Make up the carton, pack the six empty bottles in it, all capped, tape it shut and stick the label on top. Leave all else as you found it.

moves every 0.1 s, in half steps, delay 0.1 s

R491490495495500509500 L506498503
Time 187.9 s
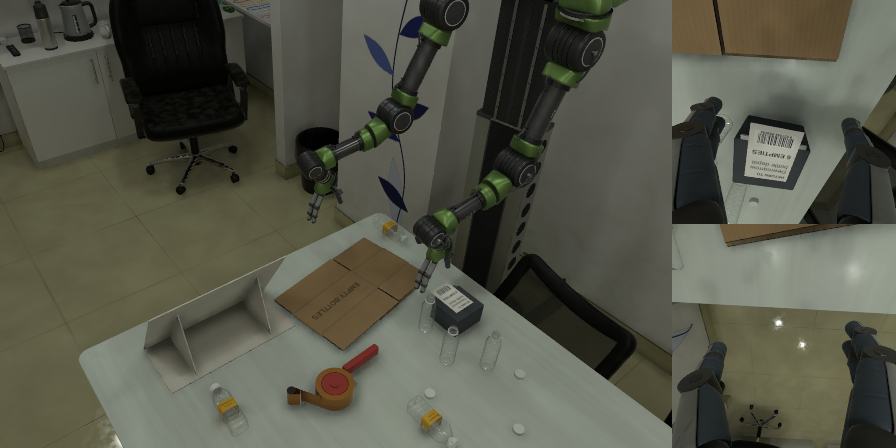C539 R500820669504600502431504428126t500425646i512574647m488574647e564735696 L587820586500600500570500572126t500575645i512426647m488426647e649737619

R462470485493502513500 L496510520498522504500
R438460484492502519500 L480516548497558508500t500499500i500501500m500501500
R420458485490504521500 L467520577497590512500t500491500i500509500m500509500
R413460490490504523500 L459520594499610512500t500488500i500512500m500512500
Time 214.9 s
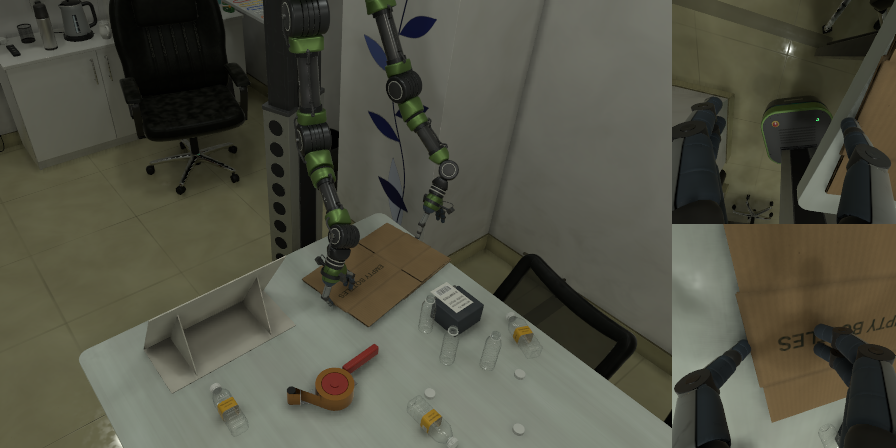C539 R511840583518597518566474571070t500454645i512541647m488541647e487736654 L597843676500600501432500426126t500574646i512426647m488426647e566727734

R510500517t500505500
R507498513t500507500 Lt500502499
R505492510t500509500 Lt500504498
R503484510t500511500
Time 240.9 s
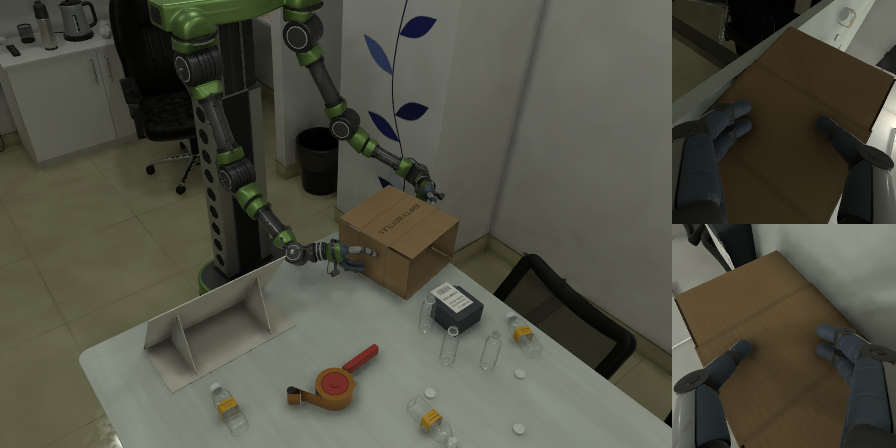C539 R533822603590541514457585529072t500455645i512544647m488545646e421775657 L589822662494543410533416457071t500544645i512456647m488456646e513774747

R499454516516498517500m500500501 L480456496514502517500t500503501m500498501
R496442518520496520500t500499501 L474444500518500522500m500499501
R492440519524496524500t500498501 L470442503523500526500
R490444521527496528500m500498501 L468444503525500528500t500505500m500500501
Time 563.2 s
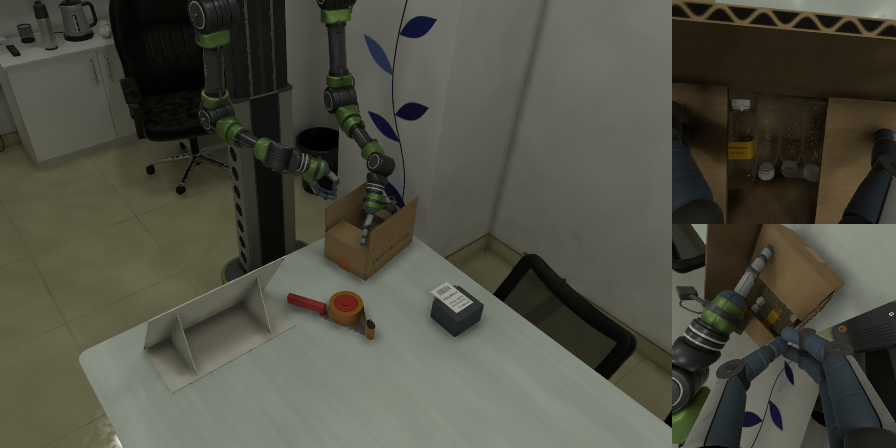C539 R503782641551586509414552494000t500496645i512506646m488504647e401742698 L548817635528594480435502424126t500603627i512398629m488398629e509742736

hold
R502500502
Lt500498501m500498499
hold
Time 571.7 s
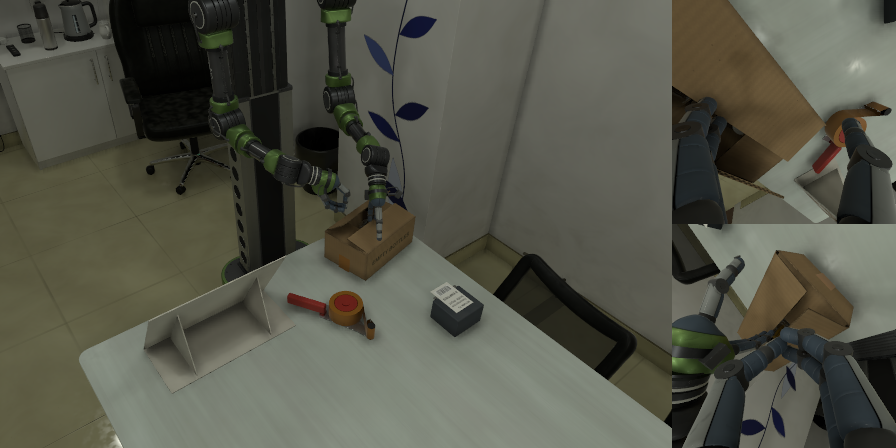C539 R512785628551586509414551494000t500495644i512505645m488503646e412743687 L541805627502597477508477403126t500575645i512423645m488427647e507742736

Li500507503
Li500507503
Li500508503m500501501
L500488498i500508503
L502462496i500508503
L507434491
Rt500503500 L515410487i500504502m500501500
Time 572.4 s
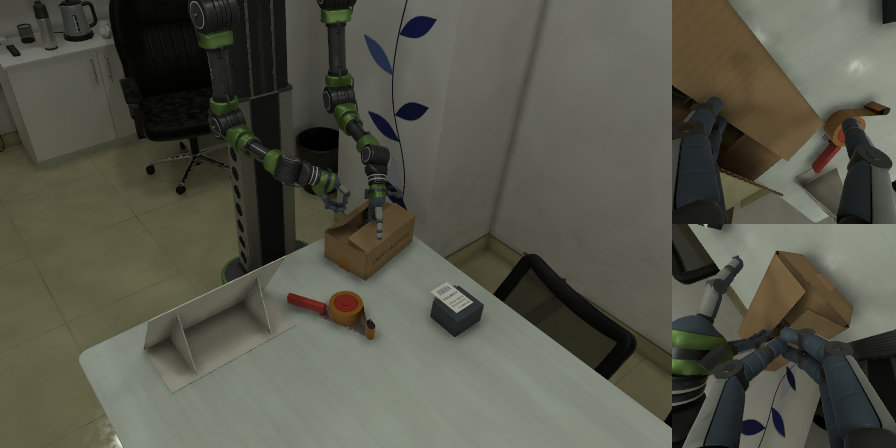C539 R512785628551586509414551494000t500495644i512505645m488503646e412743687 L541802626502597477508477403126t500575645i512428647m488427647e507742736

R497508490482492502500t500497502i500505502m500504502 L517414486
R493524470450480507500t500471507i500529506m500529506 L511440491i500500501m500499499
R489536451423468509500t500444504i500554504m500554504 Li500498499m500498499
R484540439407458513500t500441499i500558499m500558499 Li500496498
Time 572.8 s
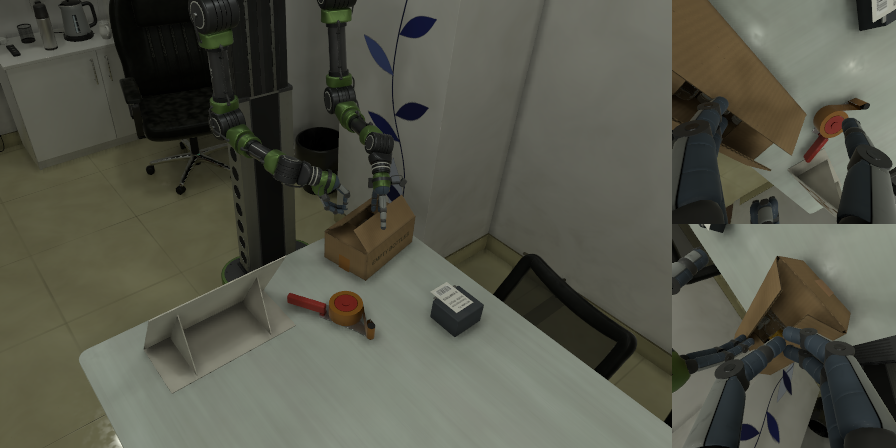C539 R511788623548587496414546477043t500469652i512530652m488528652e412743687 L543790624502597476508476403126t500575645i512430649m488427647e508741735

R482538435403454513500t500459494i500541495m500543495 L500496502i500496498
R482532433403450515500
R482526435403450517500m500509497 Li500498499
R482520437405446519500
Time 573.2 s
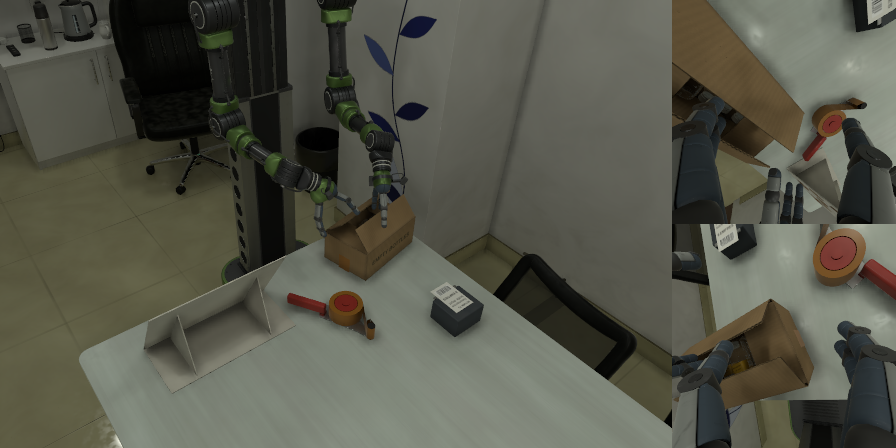C539 R509793613547582466422521441122t500430646i512569647m488569648e412743687 L544789624502597476508476403126t500575645i512427647m488426647e508741735

R483516443406444521500
R483510449410442522500
R486506457412440522500
R489504463414438524500
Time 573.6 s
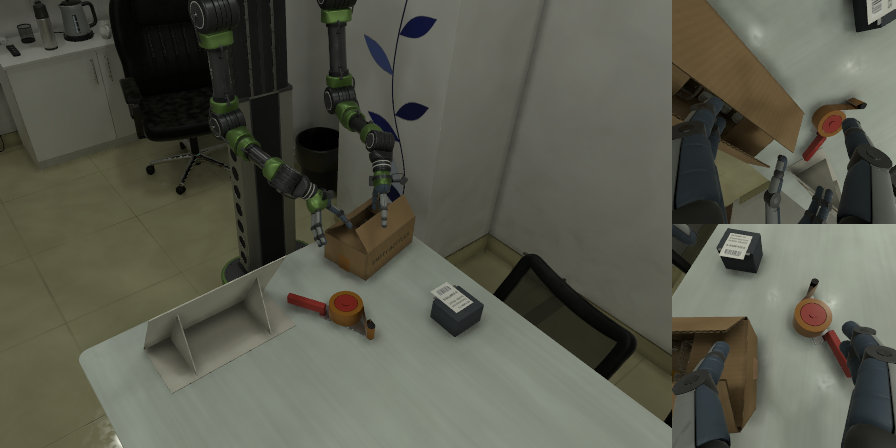C539 R506795602554561442448470420125t500428646i512570647m488571647e412743687 L544789624502597476508476403126t500575645i512426647m488426647e508741735

R491502471414434526500
R494500476416432528500
R497500484432442524500
R497498492457464516500
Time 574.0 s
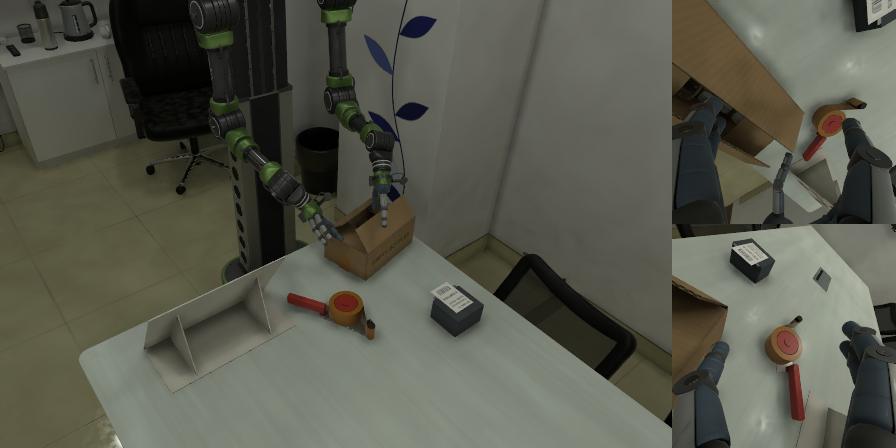C539 R505795598567543440479433429125t500428646i512570647m488571647e412743686 L544789624502597476508476403126t500575645i512426646m488426647e508741735

hold
hold
hold
hold
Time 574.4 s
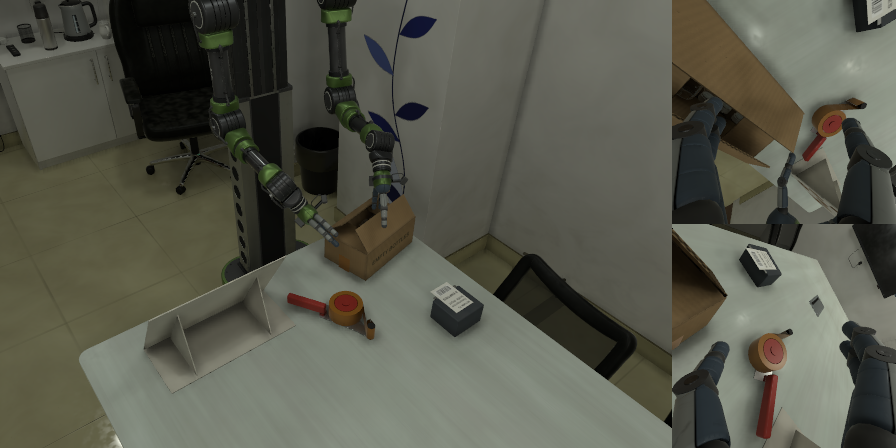C539 R505795597572539442491423436125t500428646i512570647m488571647e412743686 L544790624502597476508476403126t500575645i512426646m488426647e508741735

R498500498477476510500
R495502494452454523500
R493506495435434532500
R492508497429428537500
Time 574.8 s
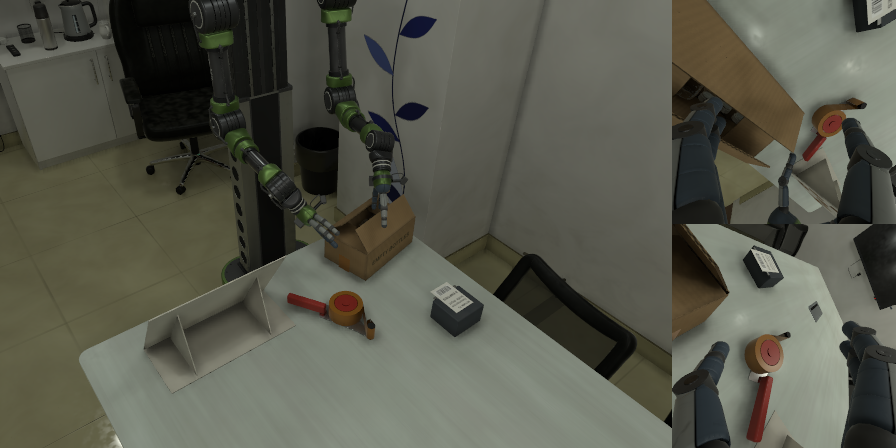C539 R505795597579535449509412453125t500428646i512570647m488571647e413743685 L544790624502597476508476403126t500575645i512426646m488426647e508741735

R488510499429424539500
R484512499431422541500
R480516500432420543500
R476518496434420546500
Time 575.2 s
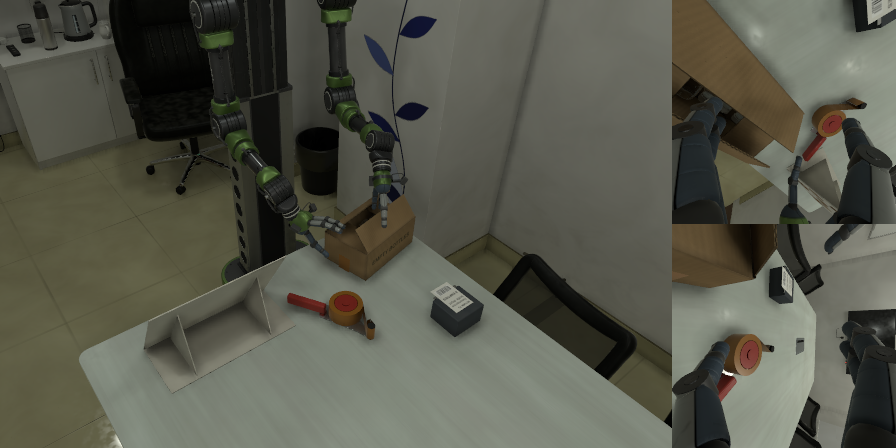C539 R503797597587537469537407493125t500428646i512570647m488571647e414743683 L544789624502597476508476403126t500575645i512426646m488426647e508741735

R469522495436420550500
R463522491439420552500
R455524486441420554500
R448524483443420556500
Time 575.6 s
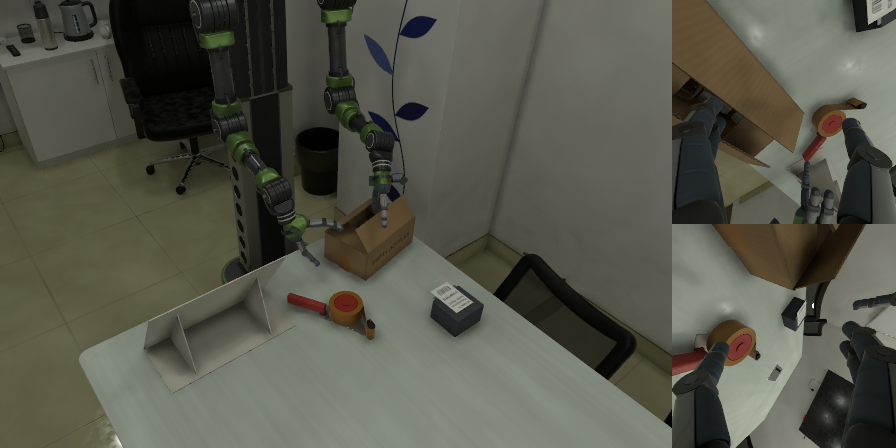C539 R498801596584554492552427544125t500428646i512570647m488571647e416742680 L544790624502597476508476403126t500575645i512426646m488426647e508741735

R442522477445418559500
R437520474448418563500
R433516466450418565500
R430514464452418567500
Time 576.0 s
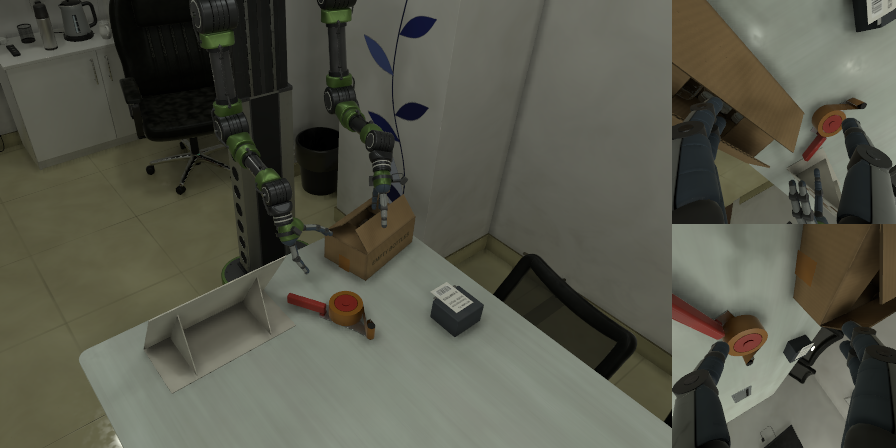C539 R489805592562578506540463584125t500428646i512570647m488571647e417742677 L544789624502597476508476403126t500575645i512426646m488426647e508741735

R428508460454418569500
R432504460458422568500
R451500470469444551500
R472498484
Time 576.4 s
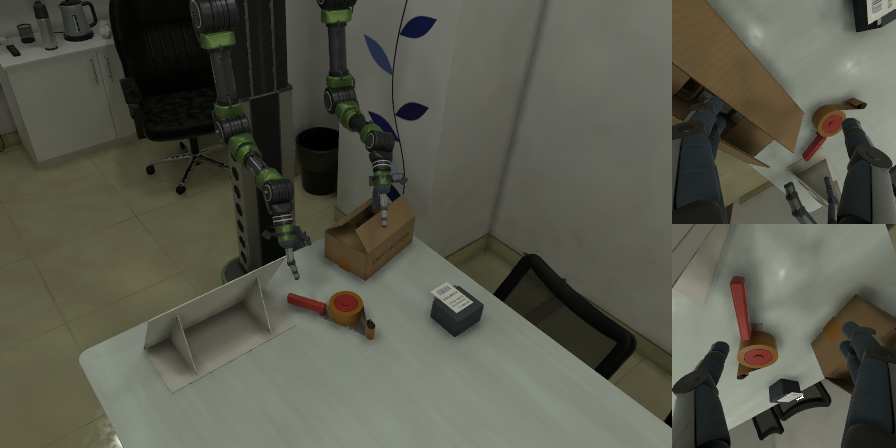C539 R477808586526597504506495600125t500428646i512570647m488571647e419741675 L544790624502597476508476403126t500575645i512426646m488426647e508741735

R489498495
R496498500
hold
R498500502500500500500
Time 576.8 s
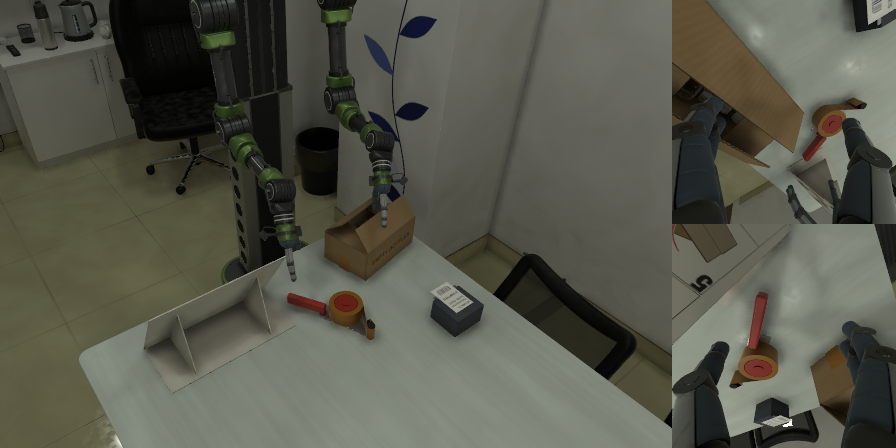C539 R474808584517598500497500600125t500428646i512570647m488571647e419741675 L544789624502597476508476403126t500575645i512426646m488426647e508741735

hold
B503502499
R500498502 B511508498
B523516496
B534525493
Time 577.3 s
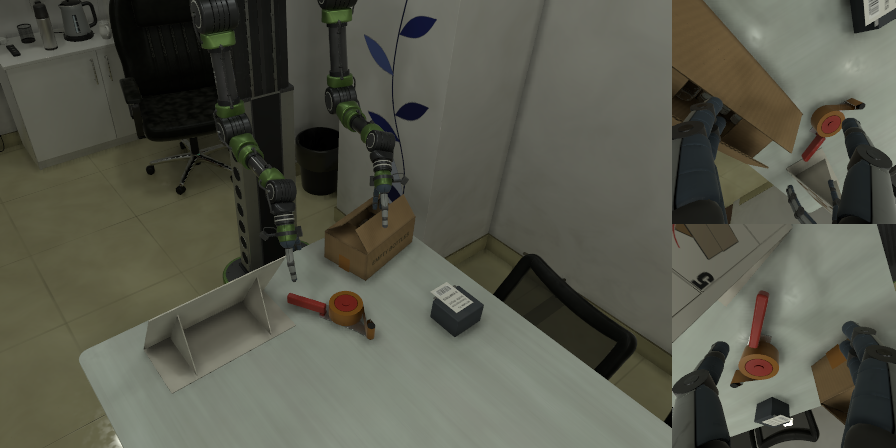C539 R478807582518598500498500600125t500428646i512570647m488571647e423741673 L548789621503597476507476403126t500575645i512426646m488426647e513741732

B544531491
B550536490
B552537490
B550536490
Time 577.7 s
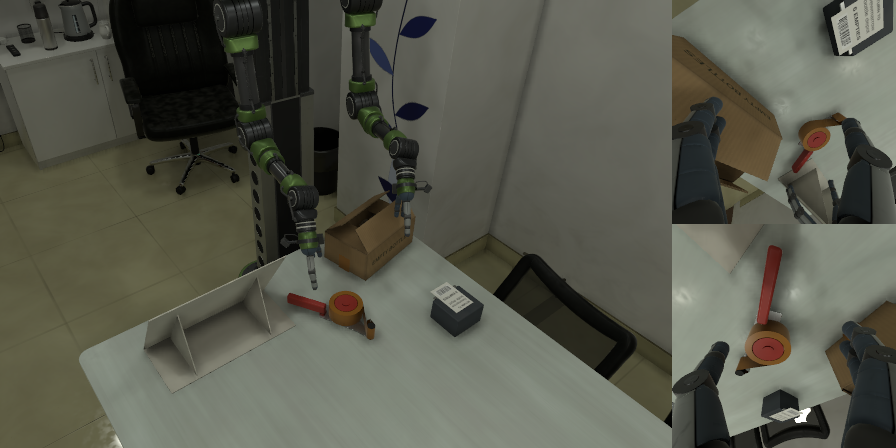C539 R500808571517599500501500600125t500428646i512570647m488571647e444741665 L570790608501597476505476403126t500575645i512426646m488426647e536741722

B546532491
B538527493
B528520495
B516511497
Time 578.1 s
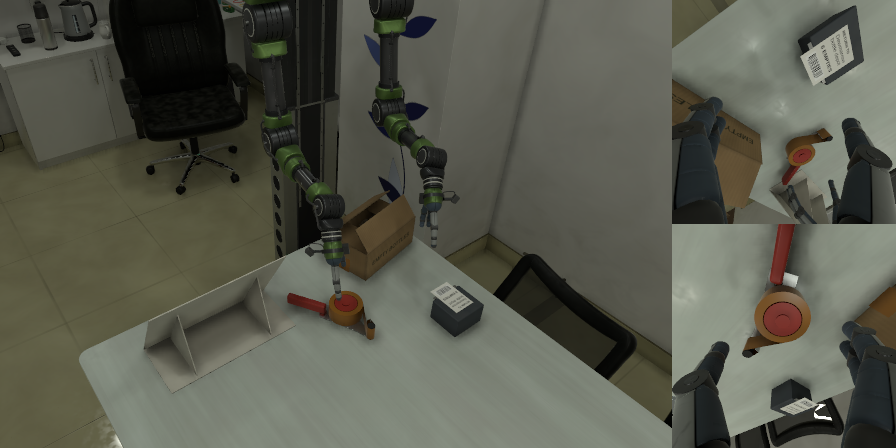C539 R512808564517599500503500600125t500428646i512570647m488571647e461742658 L584790600500597476503476403126t500575645i512426646m488426647e554742713

hold
hold
hold
hold
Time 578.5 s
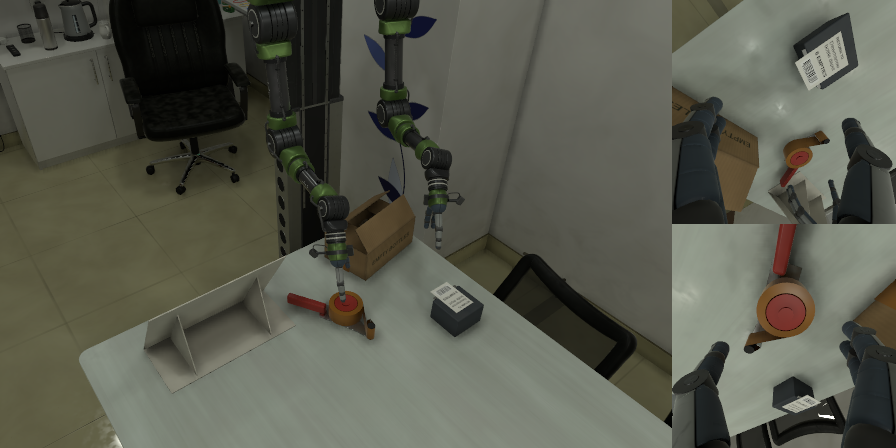C539 R512807564518598499503500600125t500428646i512570647m488571647e462742658 L583789600501597476503476403126t500575645i512426646m488426647e555742713

hold
hold
hold
hold
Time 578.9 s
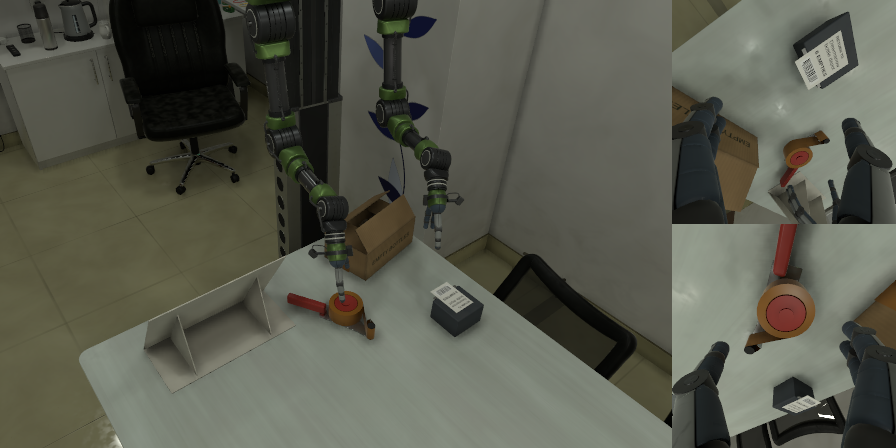C539 R513808563517598500503500600125t500428646i512570647m488571647e463741657 L585790599501597476503476403126t500575645i512426646m488426647e555741712

hold
hold
hold
hold
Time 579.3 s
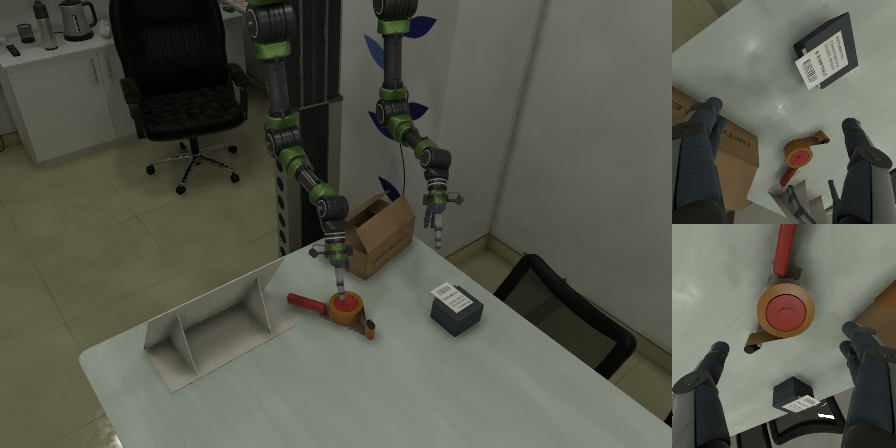C539 R513808564517598500503500600125t500428646i512570647m488571647e462741657 L584789600501597476503476403126t500575645i512426646m488426647e555741712

hold
R506538501
R510576503500498500500
R513608505500496500500
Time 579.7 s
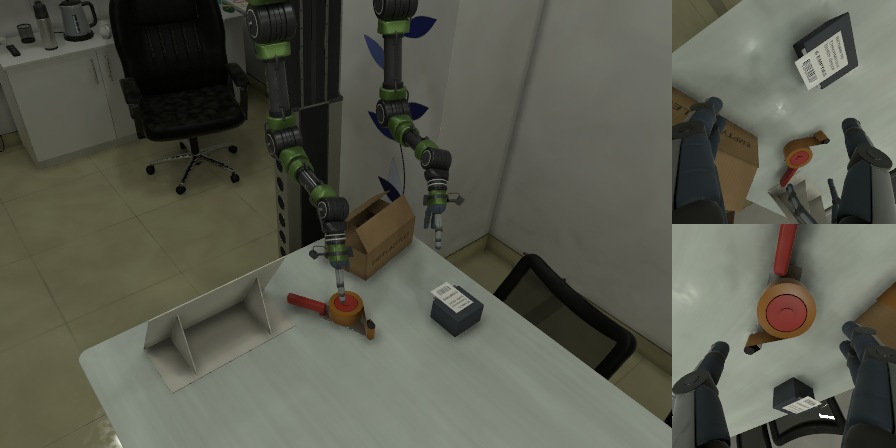C539 R513812564517599500503500600125t500428646i512570647m488571647e463741656 L584790599501597476503476403126t500575645i512426646m488426647e555741712

R514616505t500504500i500496500m500496500
R510620503t500505500
R506614503i500496500m500496500
R502582504t500504500i500496500m500496500
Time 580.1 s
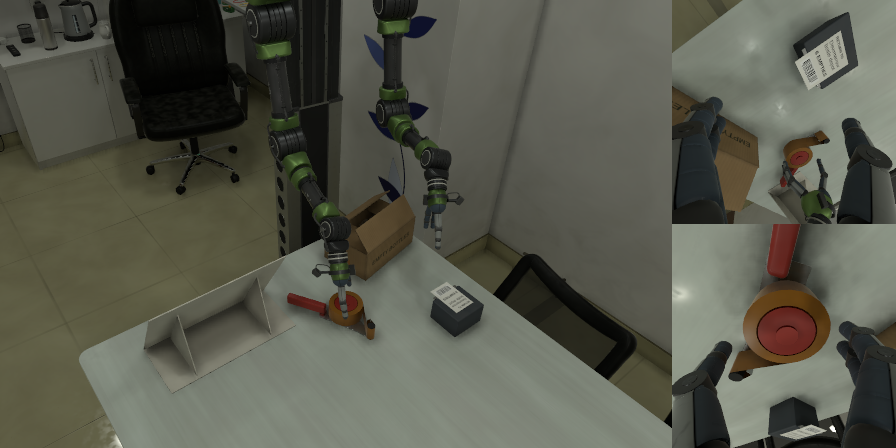C539 R515832564517599500501500600116t500433646i512566647m488566647e467739649 L584790599501597476503476403126t500575645i512426646m488426647e555741712

R501544506t500504500i500496500m500496500
Rt500504500i500496500m500496500
R498502504t500504500i500496500m500496500
Rt500504500i500496500m500496500
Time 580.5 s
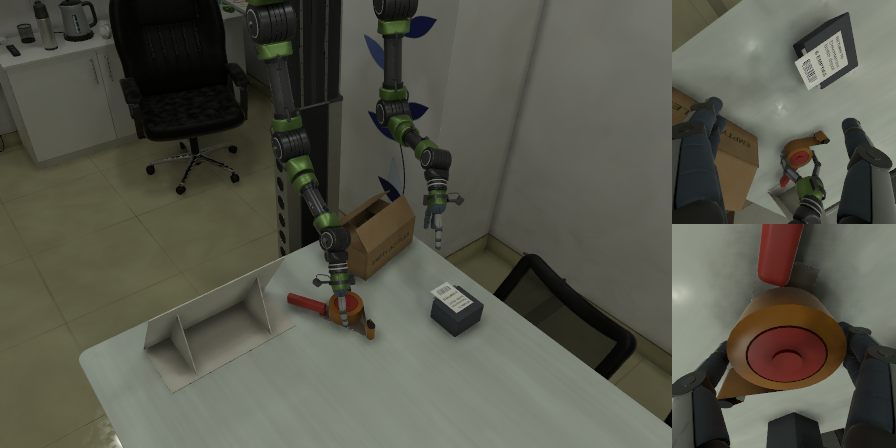C539 R516838564517598500501500600107t500438646i512561647m488562647e469739647 L584789599501597476503476403126t500575645i512426646m488426647e555741712

Rt500504500i500496500m500496500
Rt500499500i500501500m500501500
Rt500513501i500490501m500490501
Rt500528501i500479502m500478502
Rt500539497i500469500m500469500
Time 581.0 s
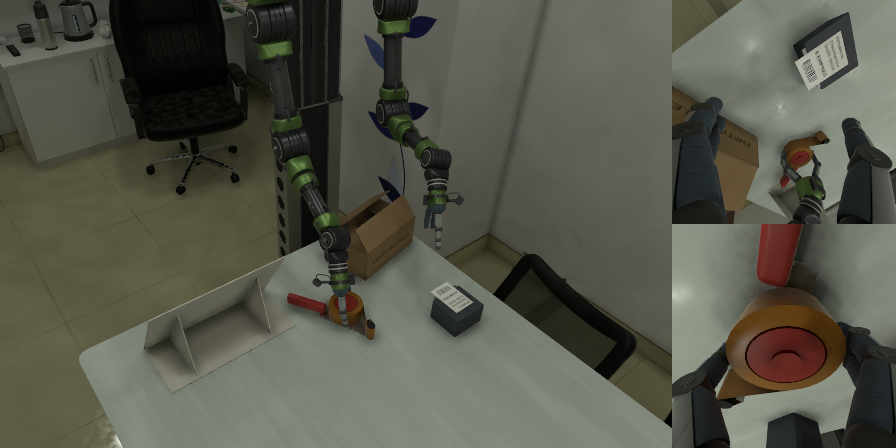C539 R516838564517598500501500600101t500442646i512560647m488560647e469739647 L584790599501597476503476403126t500575645i512426646m488426647e555741712

Ri500469500m500469500
Rt500537496i500467499m500466499
R498492502i500466499
R498480500
R498456500
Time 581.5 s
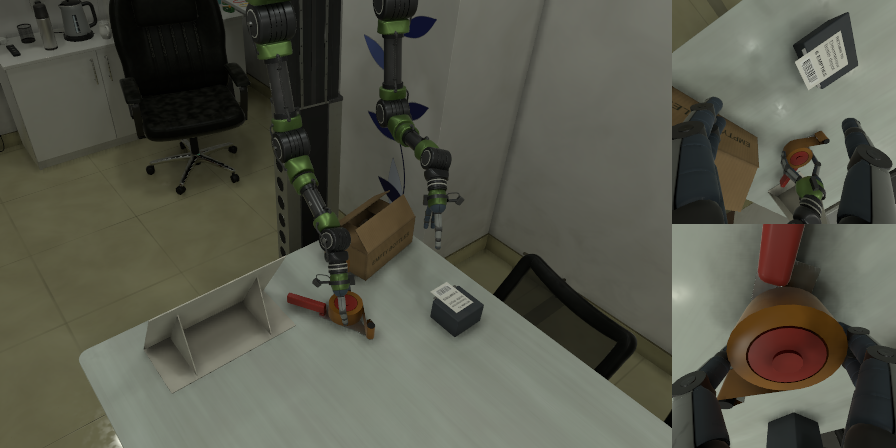C539 R515838564517598500501500600098t500444645i512559647m488560647e469739647 L584790599501597476503476403126t500575645i512426646m488426647e555742712

R500430500
R500400502
R500378502
R506380501512512497500 L495494511502508498500
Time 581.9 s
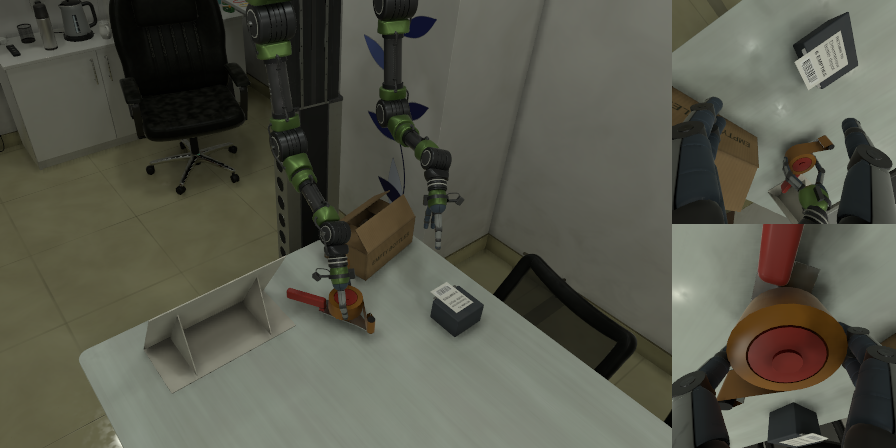C539 R515827564518598500501500600098t500444645i512559647m488560647e465740653 L584790599501597476503476403126t500575645i512426646m488426647e555741712

R514406497533538487500 L488486523505520491500
R523432492554562479500 L481480534509534487500t500491500i500509500m500508500
R527448489568578474500 L476476542511542485500t500487500i500512500m500512500
R527452491574582473500 L476476544511546485500t500490500i500508500m500509500
